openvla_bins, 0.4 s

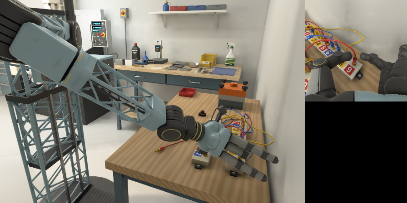R 303 151 683, 90 31 30, 20 31 -93, 20, tips 0 -23 157, 30 122 159, 0 20 161, -30 122 159. Base. Camera 1350, 0 -94 -35

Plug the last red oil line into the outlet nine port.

128 128 128 128 128 128 12 128 131 128 128 128 128 128 123 128 128 128 128 128 128 128
